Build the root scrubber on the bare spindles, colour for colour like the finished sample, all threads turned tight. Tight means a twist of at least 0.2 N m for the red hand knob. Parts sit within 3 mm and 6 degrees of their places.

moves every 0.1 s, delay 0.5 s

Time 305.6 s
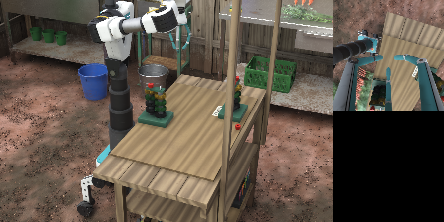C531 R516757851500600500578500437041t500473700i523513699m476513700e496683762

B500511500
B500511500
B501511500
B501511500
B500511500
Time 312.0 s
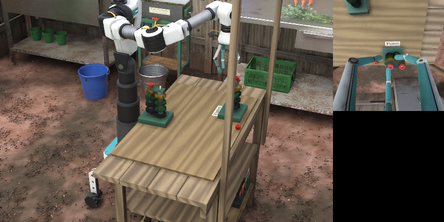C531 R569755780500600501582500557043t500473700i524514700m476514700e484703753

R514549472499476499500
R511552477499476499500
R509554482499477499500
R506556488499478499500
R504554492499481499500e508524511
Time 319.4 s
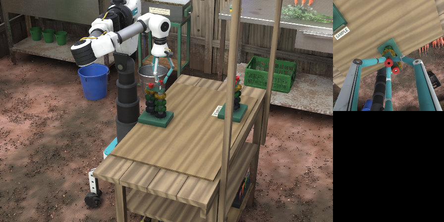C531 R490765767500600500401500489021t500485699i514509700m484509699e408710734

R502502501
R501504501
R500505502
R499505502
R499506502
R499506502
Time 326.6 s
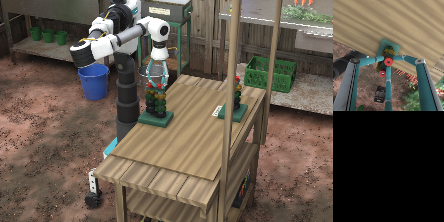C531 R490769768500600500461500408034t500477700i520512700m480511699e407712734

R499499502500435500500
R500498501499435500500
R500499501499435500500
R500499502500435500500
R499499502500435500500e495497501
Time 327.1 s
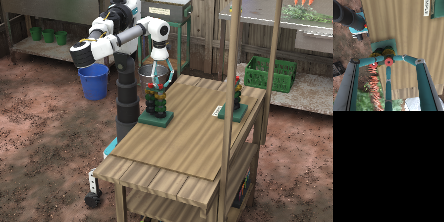C531 R490769767500600500546500411034t500477700i520512700m480511699e407712734

R499499502500435500500
R499498501499435500500
R500499502500435500500
R500499502500435500500
R500499502500435500500
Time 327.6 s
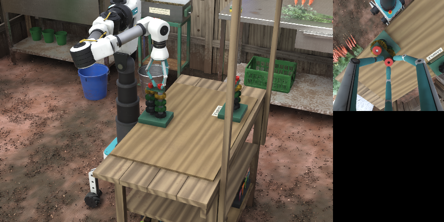C531 R490769767500600500600500500034t500477700i520512700m480511699e407713734

R499498502499435500500
R499498502499435500500
R499499501500435500500
R500499501500435500500
R500499501500435500500e496497500
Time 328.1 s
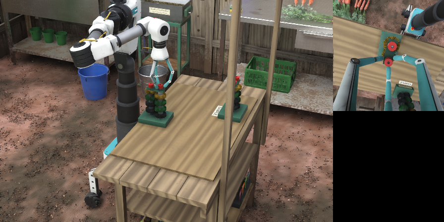C531 R490769767500600500563500578034t500477700i520512700m480511699e407713734

R500499502499434500500
R500499502500432500500
R499500502500432500500
R499500501500432500500
R499500502500432500500
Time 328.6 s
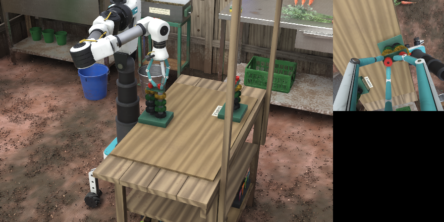C531 R490769767500600500460500592034t500477700i520512700m480511699e407713734

R499500502500437500500
R500500502500457500500
R500500501500478500500
hold
hold
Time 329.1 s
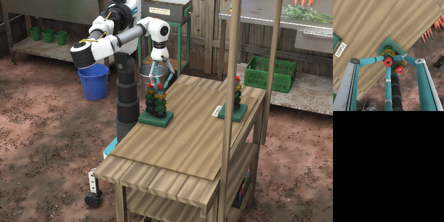C531 R490770767500600500401500513034t500477700i520512700m480511699e407713734

R499498502
Rt500504500i496498500m502499501
Rt500506500i495497500m504498501
Rt500506500i495497500m504498500
Rt500501500i496497500m505497500
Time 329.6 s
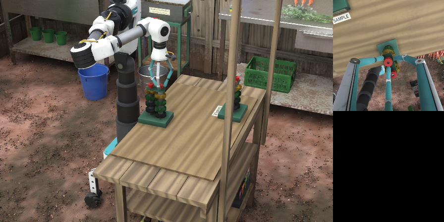C531 R490770767500600500406500465034t500477700i520512700m480511699e407713734

Rt500505498i494496498m506497498
Rt500511496i488493495m511493495
Rt500515494i482490492m516491493
hold
R499498502500506499500t500509497i489493495m509494496
R499498502500525499500t500509498i489493496
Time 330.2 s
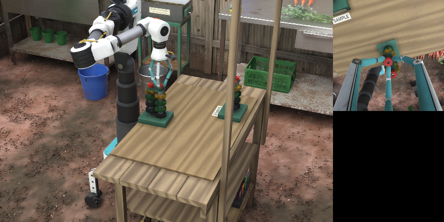C531 R490770767500600500406500465025t500481700i516510700m484509700e407713734

R499498501499547500500
R500498501500561500500i488494496m509494497
R500498501500566500500
R499498501500567500500e495496500
R499498502500568500500
R499498501500568500500t500510497i489492496m511493496
R499499501500568500500t500511497i488491495m513492495
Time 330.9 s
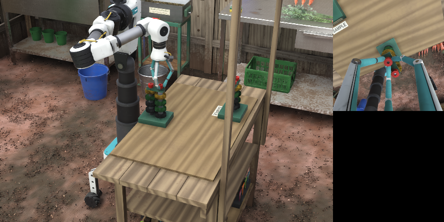C531 R490770768500600500401500490022t500481699i515508699m486508699e406713734

R499499501500568500500t500509497i490492496m511493496
R499498501500568500500t500510497i489491495m513492495
R499498501500567500500t500512496i487490494m514491494
R499498501500567500500t500513496i485489494m516490494
R499499501500567501500
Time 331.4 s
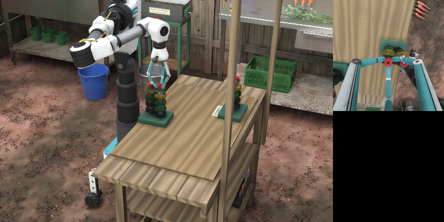C531 R490770768500600500439500579022t500482699i514509699m485508699e406713734

R499498502500568501500i484489493
R499498502500568500500m515489493
R498498502500568500500
R498498502500567500500t500510497i487490495m513490495
R498498502500567500500t500508498i488491496m511491496
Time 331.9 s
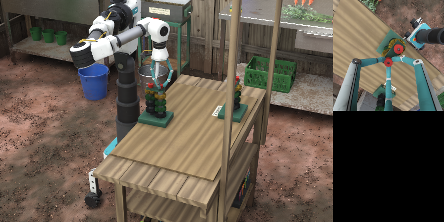C531 R490770767501600500527500596021t500483699i514509699m486509699e406713734

R499498502500568500500t500510497i487490494m513490495
R499498502500568500500t500511496i484489493m514489494
R499499502500568500500t500512496i483489493m515489494
R499499502500567500500
R499498502500567500500
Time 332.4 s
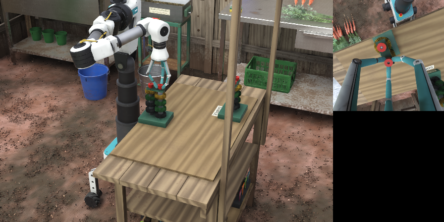C531 R490770767500600500599500517021t500483699i514509699m486509699e406713734

R499498502500567500500t500508498i489492495m509492496
R499498502500568500500t500509498i487491495m511491496
R499498502500568500500t500508498i488492495m509492496
R499498502500568500500
R499499502500562500500
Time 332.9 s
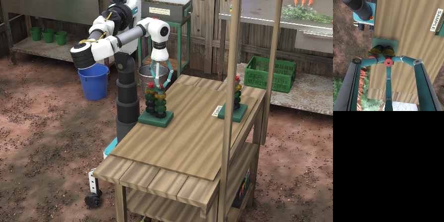C531 R490770767500600500565500424021t500483699i515509699m486509699e407714734

R499498502500542500500i488493495
R499498502500521500500
hold
hold
hold
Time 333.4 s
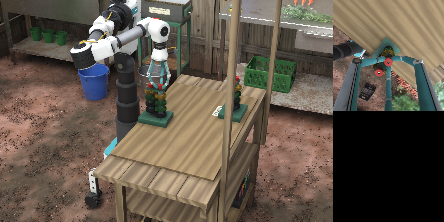C531 R490770767500600500468500405022t500482699i515508699m486509699e407714734

Rt500506498i491495497m506495497
Rt500502499i497499499m502498499
Rt500499500i501500500m499500500
Rt500499500i501501500m499501500
Rt500498500i501501500m498501500
Rt500498500i502501500m498501500
Rt500497500i502501500m497501500
Rt500498500m498501500
R500499502499498500500i501501500m498501500
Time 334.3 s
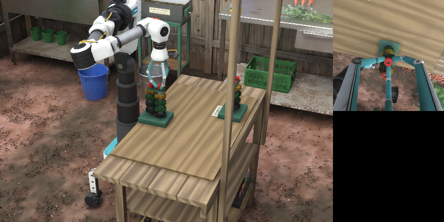C531 R490770767500600500436500423025t500481699i517509699m485509699e407714734

R500497502499492500500
R500496502500481500500m498501500
R500496501500464500500
R499498501500448500500
R499499501500439500500
R499499502500436500500
R500498502500435500500
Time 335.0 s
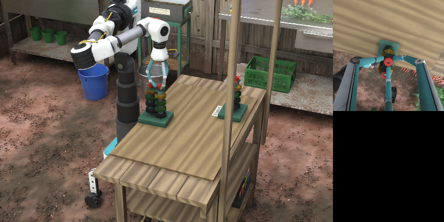C531 R490770768500600500440500420032t500477699i519511699m481511699e407714734

R500498502500435500500
R500498502500435500500
R499499502500435500500
R499499502500435500500
R499499501500435500500
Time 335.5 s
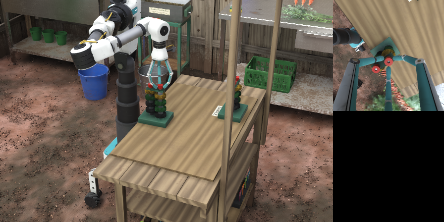C531 R490769767500600500517500401033t500477699i520511699m480512699e407714734

R500498501500435500500
R500498501500435500500
R500498502499435500500e496496500
R500499502499435500500
R500499502499435500500
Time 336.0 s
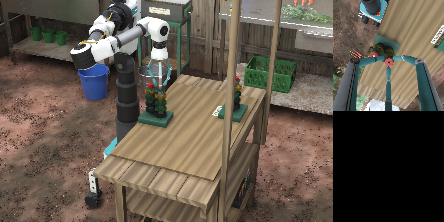C531 R490769768500600500592500461033t500477699i520511699m480512699e407715734

R499499502500435500500
R499499502500435500500
R499498502500435500500
R500498502500435500500
R500498502500435500500
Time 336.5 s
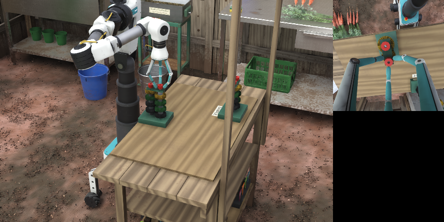C531 R490769767500600500583500555033t500477699i520511699m480512699e407715734

R500499501499435500500
R499499501499435500500
R499499502499434500500
R499499502500433500500
R500500502500432500500
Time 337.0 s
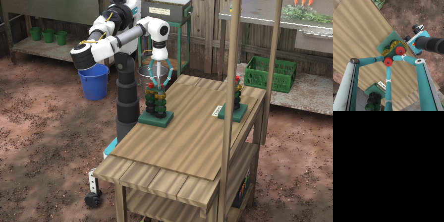C531 R490769768500600500509500600033t500477699i520511699m480512699e407715734

R500501501500431500500e495496501
R500500501500431500500
R499500501500437500500
R499500502500457500500
hold
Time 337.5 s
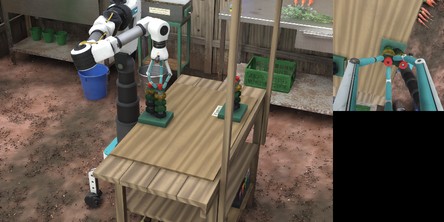C531 R490769768500600500415500553033t500477699i520511699m480512699e407716734

hold
R500498502
hold
hold
hold
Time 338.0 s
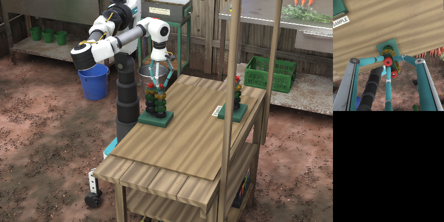C531 R490770767500600500404500471033t500477699i520511699m480512699e407715734

R500499502
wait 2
R500499501
Rt500504500i496498500m503498500
R500499501
R500500501t500504500i496498500
Rt500504500i496498500m503498501
R500499501500514500500t500499500m503498501
R499499501500536500500t500499500i500499500m504498500
R499499502500555500500t500505499i495497498m504497498
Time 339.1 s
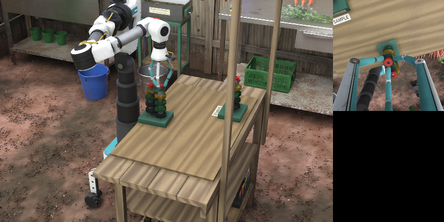C531 R490770767500600500406500466032t500478699i519511699m480511699e407715734

R500499502499564500500t500511497i488494495m511493495
R500499502499567500500t500514496i483491494m514489494
R500499502500567500500t500511496i487493495m511490495
R500498502500567500500i486492495m512488495
R500498501500567500500t500512496i485491494m513487494
